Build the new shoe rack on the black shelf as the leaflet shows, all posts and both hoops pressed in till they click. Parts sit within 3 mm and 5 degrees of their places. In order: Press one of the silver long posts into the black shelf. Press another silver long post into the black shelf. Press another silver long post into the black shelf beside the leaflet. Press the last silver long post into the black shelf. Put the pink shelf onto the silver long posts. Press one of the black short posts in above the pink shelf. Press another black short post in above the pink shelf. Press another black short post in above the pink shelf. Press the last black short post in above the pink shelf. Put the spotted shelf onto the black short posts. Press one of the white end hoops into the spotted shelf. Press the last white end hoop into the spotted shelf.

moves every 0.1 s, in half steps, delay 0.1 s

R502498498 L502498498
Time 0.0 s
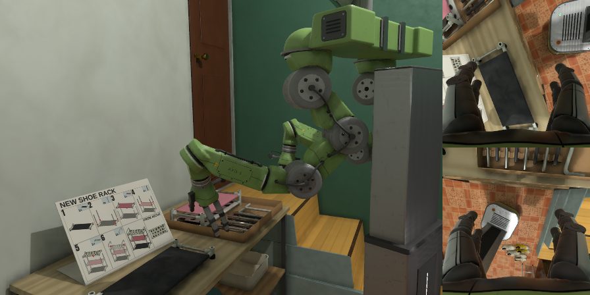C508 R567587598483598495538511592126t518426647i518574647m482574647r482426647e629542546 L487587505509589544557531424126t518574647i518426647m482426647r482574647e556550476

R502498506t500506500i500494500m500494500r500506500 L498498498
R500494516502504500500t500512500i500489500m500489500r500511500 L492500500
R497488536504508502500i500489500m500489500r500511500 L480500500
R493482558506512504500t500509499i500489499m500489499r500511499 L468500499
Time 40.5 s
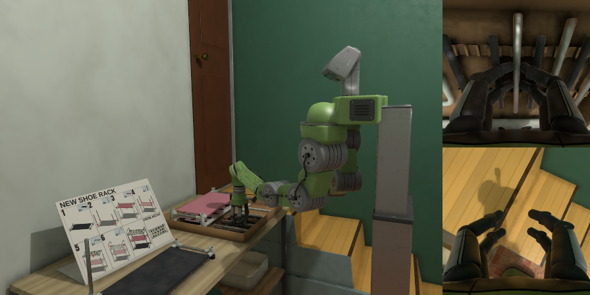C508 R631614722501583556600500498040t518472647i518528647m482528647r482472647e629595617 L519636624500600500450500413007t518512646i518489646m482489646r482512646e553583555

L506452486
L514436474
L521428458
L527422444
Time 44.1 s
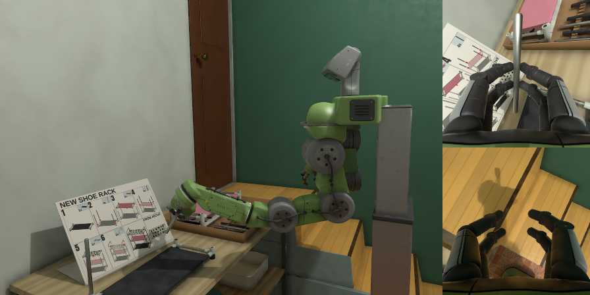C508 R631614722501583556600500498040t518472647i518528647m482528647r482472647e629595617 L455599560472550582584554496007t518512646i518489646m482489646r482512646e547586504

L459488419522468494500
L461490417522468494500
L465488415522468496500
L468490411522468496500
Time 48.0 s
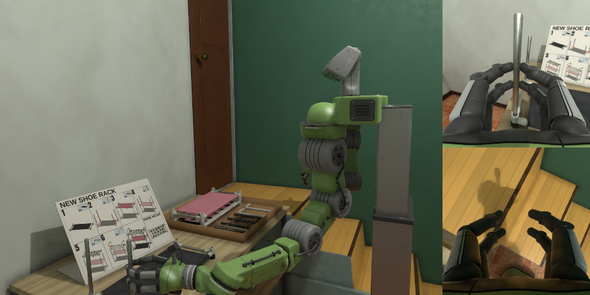C508 R631614722501583556600500498040t518472647i518528647m482528647r482472647e629595617 L438605454403501524524499597007t518512646i518489646m482489646r482511646e559598486

L502510500
L502512500
L502514498
L502512498
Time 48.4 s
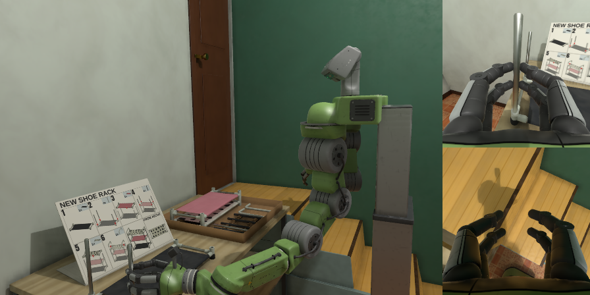C508 R631614722501583556600500498040t518472647i518528647m482528647r482472647e629595617 L438607454403501524524499597007t518512646i518489646m482489646r482511646e559599486

L502510498
hold
L502500500
hold
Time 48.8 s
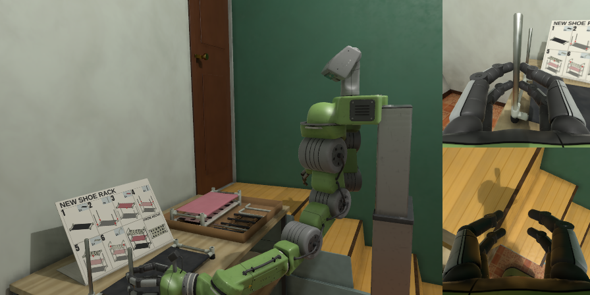C508 R631614722501583556600500498040t518472647i518528647m482528647r482472647e629595617 L438609454403501524524499597007t518512646i518489646m482489646r482511646e559600486

hold
L502506498t500488495i500517492m500516493r500484492
L502514498t500478488i500532481m500531482r500469482
L502522500t500467478i500544465m500544466r500456466
L502528500t500467477i500545464m500545465r500456465
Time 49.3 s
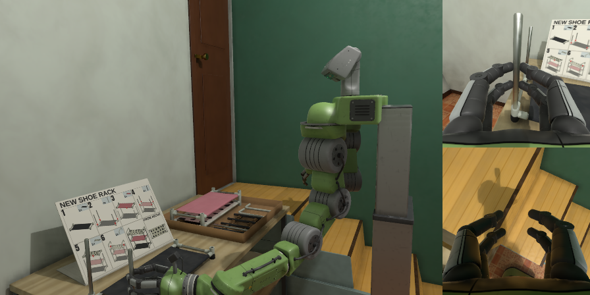C508 R631614722501583556600500498040t518472647i518528647m482528647r482472647e629595617 L438611454403500524524499597006t518511646i518489646m482489646r482511645e559600486

L502532500
hold
L502518500m500544465r500457466
L502504500
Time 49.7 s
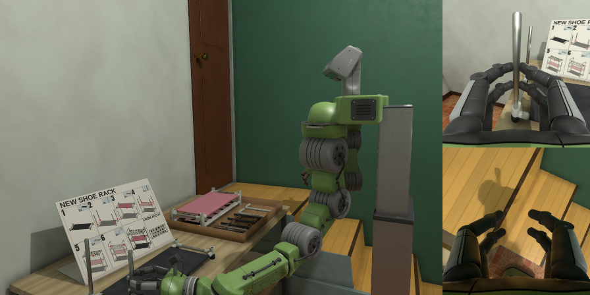C508 R632615722501583556600500498040t518472647i518528647m482528647r482472647e629595617 L438611454403499524524500597004t519510645i518489646m482490645r482510645e558601485

L502494500
L502486498
L502486498
hold
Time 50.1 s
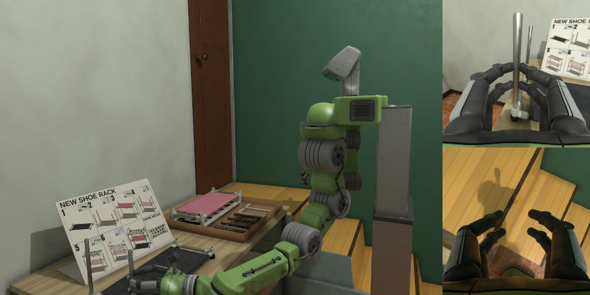C508 R631614722501583556600500498040t518472647i518528647m482528647r482472647e629595617 L438611454403501524524500597004t518510645i518490645m482490645r482510645e559600486

L504494500
hold
hold
L500504500
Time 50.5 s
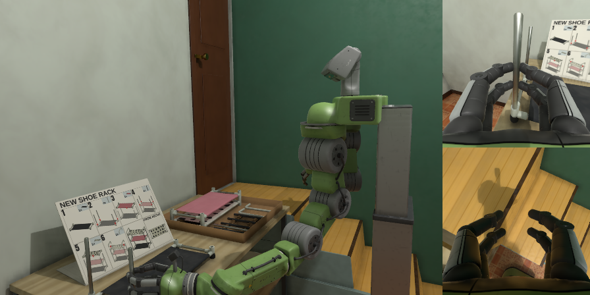C508 R631614722501583556600500498040t518472647i518528647m482528647r482472647e629595617 L438609454403501524524500597004t518510645i518490645m482489645r482510645e559600486

L502510500t500474485i500536476m500536476r500465478
L502508500t500491496i500514494m500514494r500487494
Lt500501500i500500501m500500501r500500501
Lt500501500i500499500m500499500r500501500
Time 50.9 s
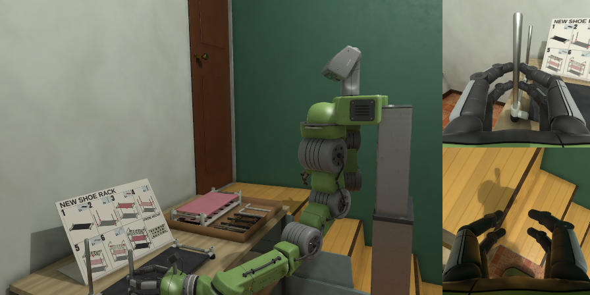C508 R631614722501583556600500498040t518472647i518528647m482528647r482472647e629595617 L438611454403501524524500597005t518510645i518489646m482489646r482510645e559600486

Lt500502500i500499500m500499500r500501500
Lt500502499i500499499m500499499r500501499
Lt500504499i500497499m500497499r500503499
Lt500503500i500497499m500497499r500503499
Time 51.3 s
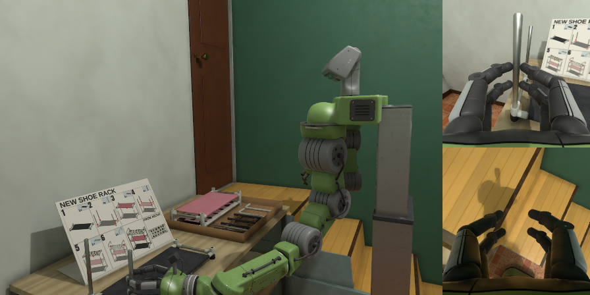C508 R631614722501583556600500498040t518472647i518528647m482528647r482472647e629595617 L438611454403501524524499597011t518514645i518486646m482486646r482513645e559600486

Lr500502500
Lt500501501i500497501m500497501r500502501
Lt500502501r500503501
Li500498501m500498501r500503501
Li500498500
Lt500501500m500499500r500502501
Li500499500
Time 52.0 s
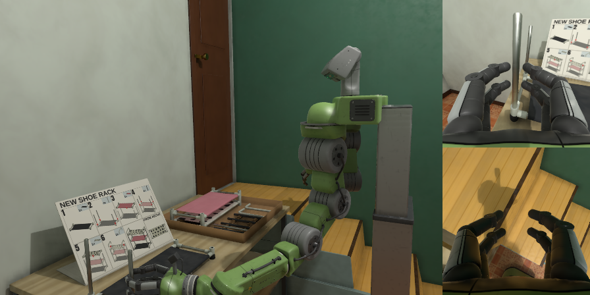C508 R631614722501583556600500498040t518472647i518528647m482528647r482472647e629595617 L438611454403501524524499597020t518518646i518482646m482482646r482518646e559600486

L504498498
L508498496
L516500496
L528498496
L536496499498502502500t500498500i500502500m500502500r500497500
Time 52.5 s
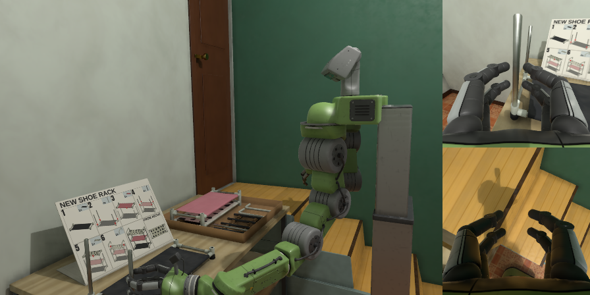C508 R631614722501583556600500498040t518472647i518528647m482528647r482472647e629595617 L439611454403501524524499597022t518519646i518481646m482481646r482519647e560601486

L532492515494508502500t500497499i500505498m500505498r500494498
L523488534490514502500t500485494i500522491m500522491r500478491
L505482558484522502500t500499500i500501500m500501500r500499500
L491478580480528502500t500490496i500515494m500515494r500485494
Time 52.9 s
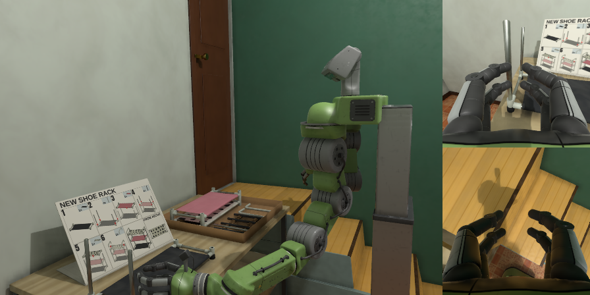C508 R631614722501583556600500498040t518472647i518528647m482528647r482472647e629595617 L445610457404501529529503596011t518514645i518487644m482488644r482512644e564601489

L482474592478530504500t500506503i500491504m500492504r500509504
L484476594478530504500i500493503r500507503
L488478594478532504500
L492482594478532504500t500503502
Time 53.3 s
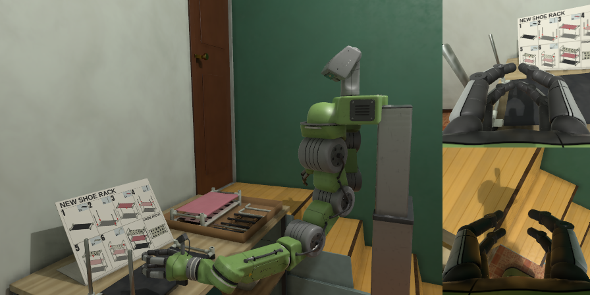C508 R631614722501583556600500498040t518472647i518528647m482528647r482472647e629595617 L443605476412505547547518586007t518513645i518489644m482489645r482511645e562600490

L494486594478532504500t500501501e480486504
L498490594478532504500e480486506
L502490592478532504500e480488506
L504492590478532504500e480490508
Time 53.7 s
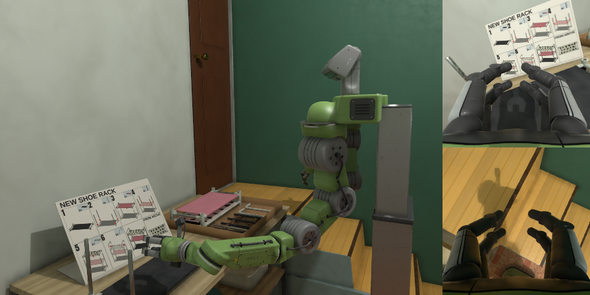C508 R631614722501583556600500498040t518472647i518528647m482528647r482472647e629594617 L442603497424512564564533570015t518515647i518485646m482485646r482515647e558597491

L508492588478532504500e480490508
L512494588478532504500e480490510
L515496584478530506500e480490512
L517498584478530506500e480488512
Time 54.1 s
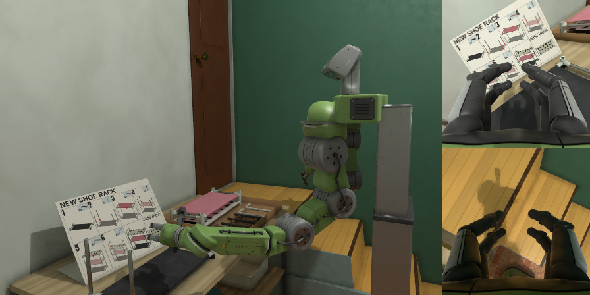C508 R631614722501583556600500498040t518472647i518528647m482528647r482472647e629594617 L444602516440522577576544547015t518515647i518485646m482485646r482515647e554596493

Re500506504 L521500582478532506500e480486514
L523498578478532506500
L525498576478532506500
L527500574478530508500
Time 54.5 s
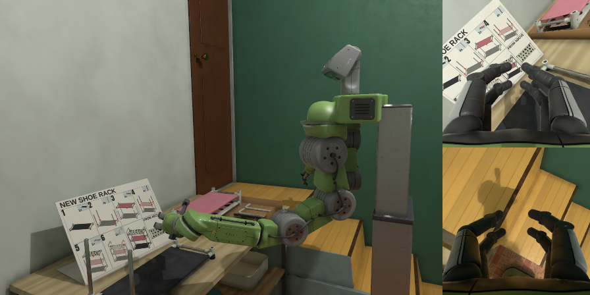C508 R631614722501583556600500498040t518472647i518528647m482528647r482472647e629595617 L448602534456533584582554522015t518515647i518485646m482485646r482515647e550593496

L529502573478530508500
L531502571478532508500
L531502567480532508500
L533502565480530508500
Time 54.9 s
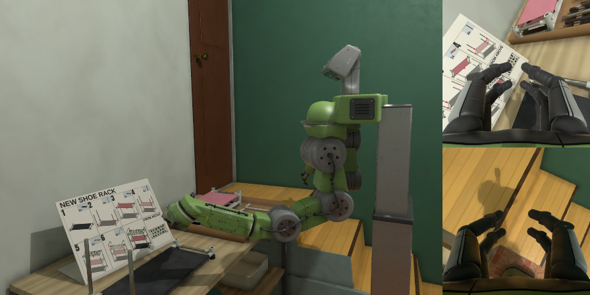C508 R631614722501583556600500498040t518472647i518528647m482528647r482472647e629595617 L455603550473545585580560494015t518515647i518485646m482485646r482515647e547591500

L535504563478530508500
L535502561478532508500
L535502557478532508500
L537502557480530510500
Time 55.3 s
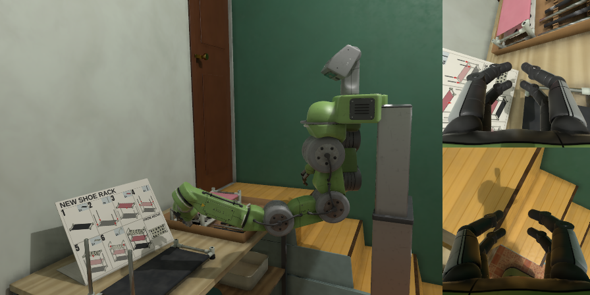C508 R631614722501583556600500498040t518472647i518528647m482528647r482472647e629595617 L462604563489557582572561468015t518515647i518485646m482485646r482515647e543588505

L539502553480530510500
L539502551480530510500
L539502549480530510500
L539502547480532510500
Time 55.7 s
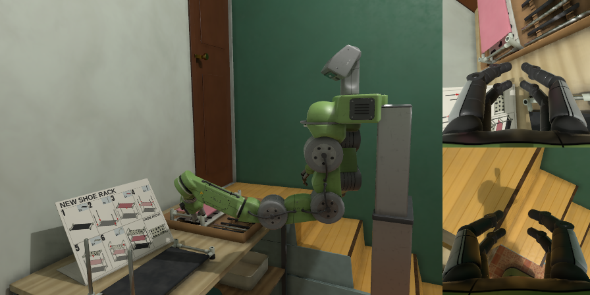C508 R631614722501583556600500498040t518472647i518528647m482528647r482472647e629595617 L470606575501568573558559444015t518515647i518485646m482485646r482515647e541585511

L539500543480532512500
L539500541480530512500
L539498541480530512500
L539496539480530512500
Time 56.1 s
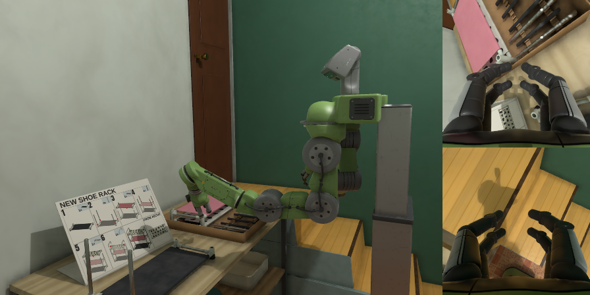C508 R631614722501583556600500498040t518472647i518528647m482528647r482472647e629595617 L479607584511579561539553425015t518515647i518485646m482485646r482515647e540581518

L539496537480530512500
L539498535480530512500
L539496535482530514500
L539494533482530514500
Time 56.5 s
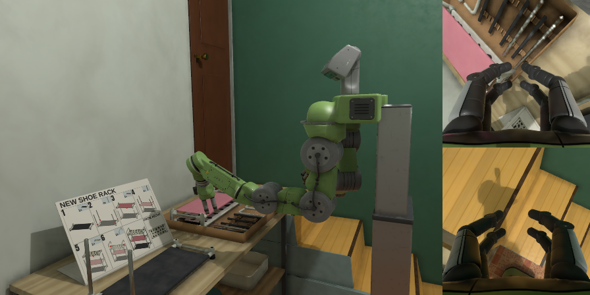C508 R631614722501583556600500498040t518472647i518528647m482528647r482472647e629595617 L487606592515588546516543411015t518515647i518485646m482485646r482515647e540577526

L539492531480530514500
L538492529480530514500
L538490529482530514500
L540490527482530514500
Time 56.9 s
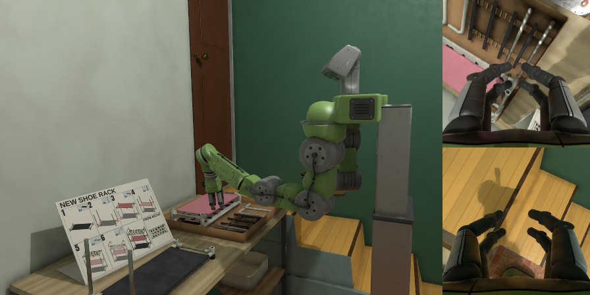C508 R631614722501583556600500498040t518472647i518528647m482528647r482472647e629595617 L495606599514595529492531405015t518515647i518485646m482485646r482515647e542573533

L540490527482530514500
Re500502500 L540488525482530514500e519468534
L540490523482528514500
L538496521482526514500
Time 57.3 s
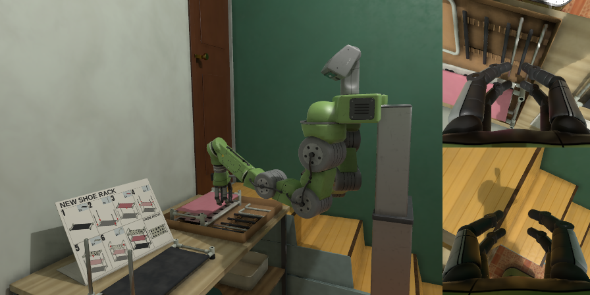C508 R631614722501583556600500498040t518472647i518528647m482528647r482472647e629595617 L503604604509599514468516406015t518515647i518485646m482485646r482515647e545568541

L534514517484524512500
L526534512488520510500
L516560506494512506500
L508580502
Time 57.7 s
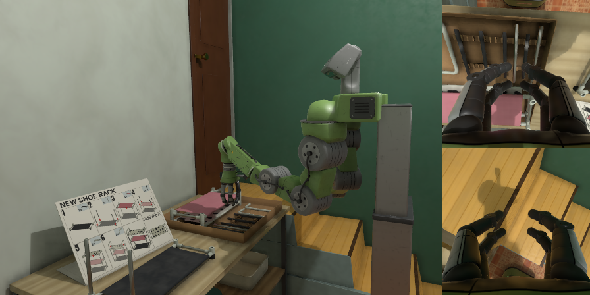C508 R631614722501583556600500498040t518472647i518528647m482528647r482472647e629595617 L509607608501600501452502412015t518515647i518485646m482485646r482515647e549568546

L502584498500502500500
L502572498
L502550496
L502528498
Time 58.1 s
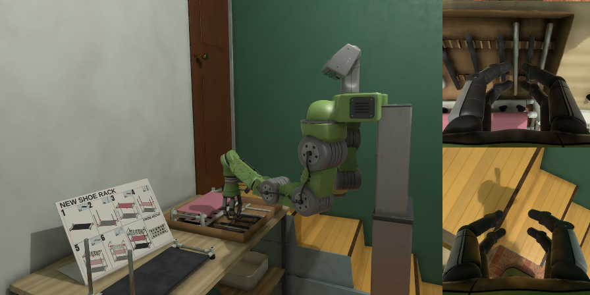C508 R631614722501583556600500498040t518472647i518528647m482528647r482472647e629595617 L510623609501600500450500414015t518515647i518485646m482485646r482515647e551578546

L500510498
hold
hold
hold
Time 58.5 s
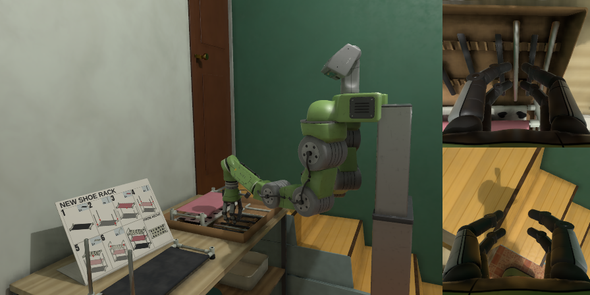C508 R631614722501583556600500498040t518472647i518528647m482528647r482472647e629595617 L510627609500600500450500414015t518515647i518485646m482485646r482515647e551581545

hold
hold
L502498496
hold
L500498496
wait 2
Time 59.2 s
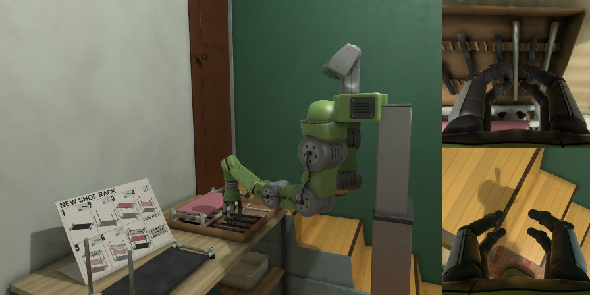C508 R631614722501583556600500498040t518472647i518528647m482528647r482472647e629595617 L510627608500600500450500414015t518515647i518485646m482485646r482515647e551581545

Re500510508 L500508498
L502516500
L502524500
L500526502500498502500
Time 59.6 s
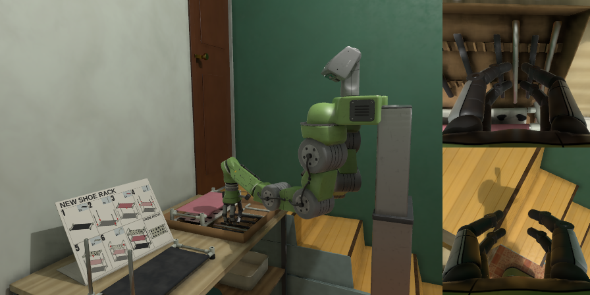C508 R631614722501583556600500498040t518472647i518528647m482528647r482472647e629597618 L510629609500600500450500414015t518515647i518485646m482485646r482515647e551583545

L502530498
L502526498500500500500
L502520496
L500514498
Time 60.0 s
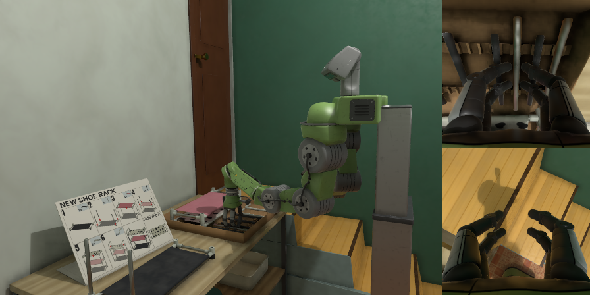C508 R631614722501583556600500498040t518472647i518528647m482528647r482472647e629597618 L510635609500600499450500413015t518515647i518485646m482485646r482515647e551585545

hold
hold
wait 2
L500502496t500497500i500502501m500502501r500498500
Lt500495500i500504501m500504501r500495500
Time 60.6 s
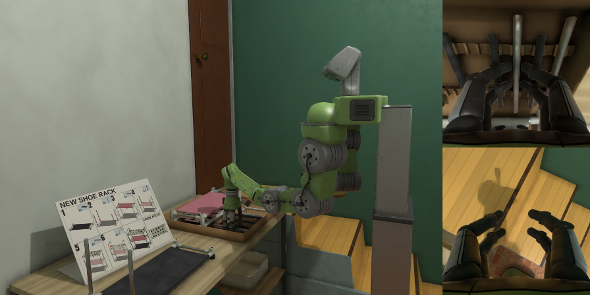C508 R631614722501583556600500498040t518472647i518528647m482528647r482472647e629597618 L510636609500600500450500413014t518515647i518485646m482486646r482515646e551586545

L502502498t500495500i500504500m500504500
L502502498t500495500i500506500m500501500r500499500
Lt500497498i500505497m500505497r500496498
Lt500494497i500510496m500510496r500491496
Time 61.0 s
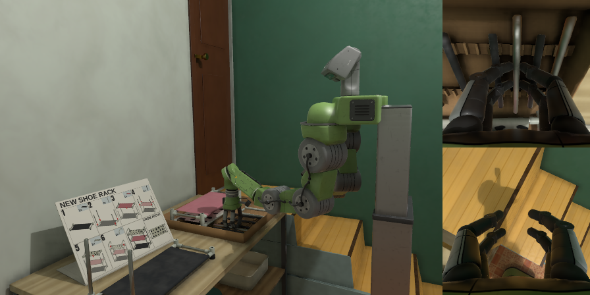C508 R631614722501583556600500498040t518472647i518528647m482528647r482472647e629597618 L510637609500600500450500413009t518512647i518487647m482488647r482513647e551586545

L502500498t500491495i500514493m500515494r500486494
L500494498m500513495r500487495
L500484496
L502470492
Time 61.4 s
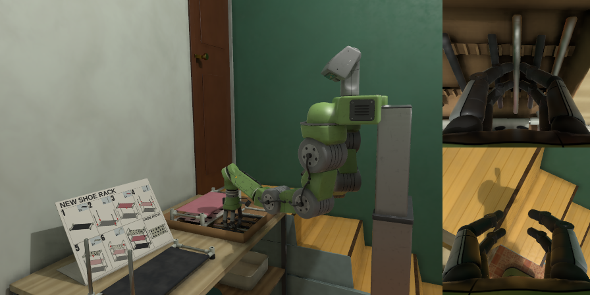C508 R631614722501583556600500498040t518472647i518528647m482528647r482472647e629597618 L510637609500600499450500413007t518511646i518489646m482489646r482512646e551586545

L508458486502498498500i500512495
L515446470506492496500
L521442452510488492500
L523442432512482488500
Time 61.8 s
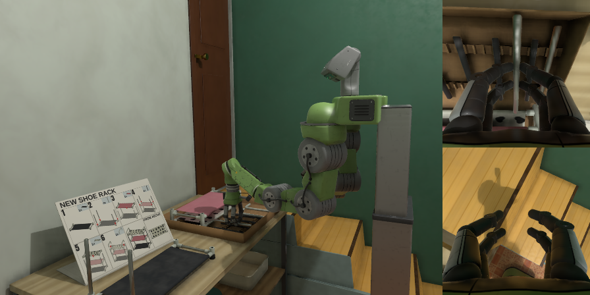C508 R631614722501583556600500498040t518472647i518528647m482528647r482472647e629597618 L512629606501600502452502412007t518511646i518489646m482489646r482512646e553583542

L519442420516478484500
L507446416518476482500
L495450420518474482500e511490436
L481454430518474482500e501498454
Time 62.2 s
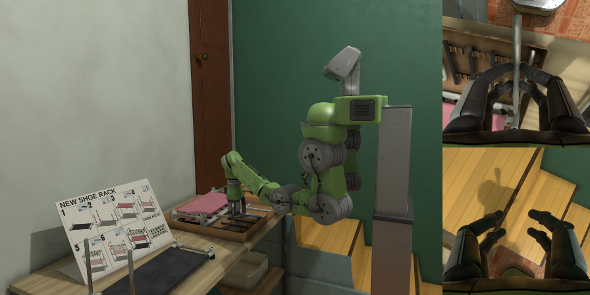C508 R631614722501583556600500498040t518472647i518528647m482528647r482472647e629597618 L516617591509598515466517407007t518511646i518489646m482489646r482512646e557580527

Re500500502 L471460439518474480500e491502464
L463466449520474480500e486498472
Re500496500 L461472457520474482500e482502476
Re500496500 L459478465520474482500e478506480
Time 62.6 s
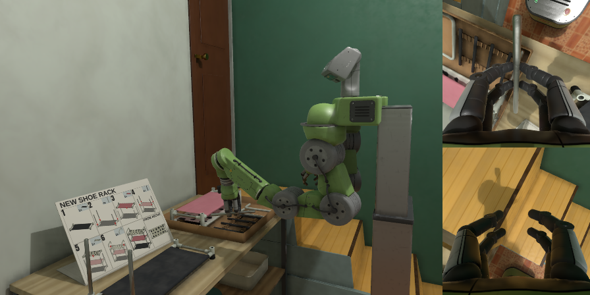C508 R631614722501583556600500498040t518472647i518528647m482528647r482472647e629597618 L510608579517593531487534407007t518511646i518489646m482489646r482512646e557581518

L459480469520474482500
L458484473520474482500
L460486477520472482500
L462488479520472484500
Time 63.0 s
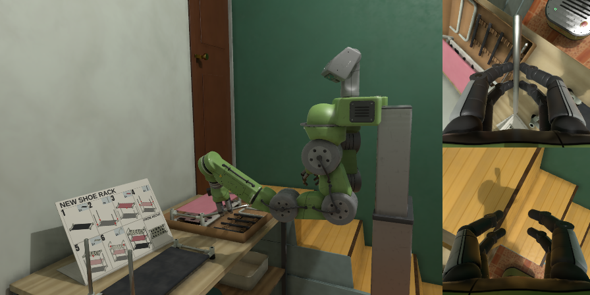C508 R631614722501583556600500498040t518472647i518528647m482528647r482472647e629596618 L502604574521585548510547412007t518511646i518489646m482489646r482512646e552581514

L462490481522474484500
L464490483522474484500
L464492485522472484500
L466492485520472484500
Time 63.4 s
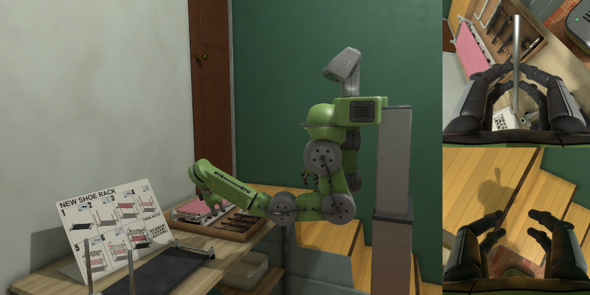C508 R631614722501583556600500498040t518472647i518528647m482528647r482472647e629596618 L493601571520574565533557425007t518511646i518489646m482489646r482512646e550583510

L466494487520474482500
L468494489522474482500
L470494489522472484500
L470494489520472484500
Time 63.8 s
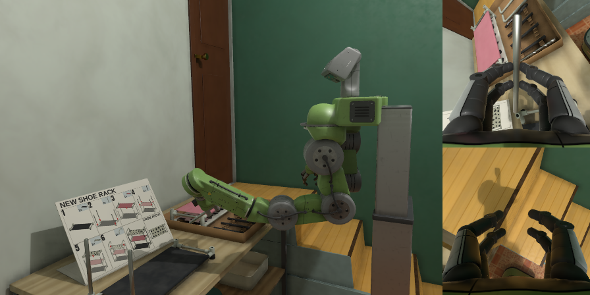C508 R631614722501583556600500498040t518472647i518528647m482528647r482472647e629596618 L486600569515561578553561442007t518511646i518489646m482489646r482512646e548586507

L472496492520474484500
L472498494522474484500
L472498494522472484500
L472496492522472484500
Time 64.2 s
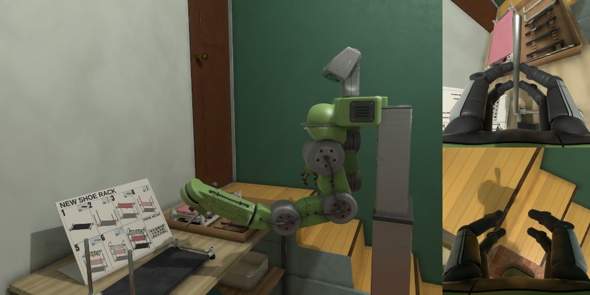C508 R631614722501583556600500498040t518472647i518528647m482528647r482472647e629596618 L479598568505547588570561463007t518511646i518489646m482489646r482512646e550589505

L472494492522472484500
L472496494522472482500
L474498496520474482500
L474498496520474484500
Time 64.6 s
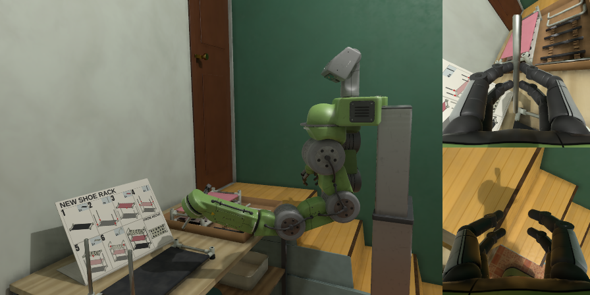C508 R631614722501583556600500498040t518472647i518528647m482528647r482472647e629596618 L472597567492533594583555488007t518511646i518489646m482489646r482512646e553592503

L476498496522472484500
L476498498522472484500
L476498498522472484500r500487494
L476498498522472484500
